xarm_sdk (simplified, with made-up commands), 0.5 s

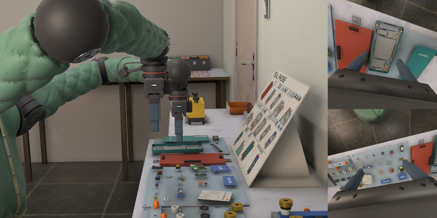R 545 147 994, 0 0 -100, -20 98 0, 110. L 544 453 883, 0 0 -100, -25 97 0, 84. Camera 856 -1072 1269, -23 96 -19, 97 23 -3
right.set_servo_cartesian([545.3, 147.4, 993.9, -179.8, 0.2, -168.3])
right.set_gripper_position(850)
left.set_servo_cartesian([544.1, 453.0, 883.4, 179.7, -0.1, -165.5])
left.set_gripper_position(649)

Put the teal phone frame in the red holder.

left.set_servo_cartesian([538.3, 453.0, 854.2, 179.7, -0.1, -165.5])
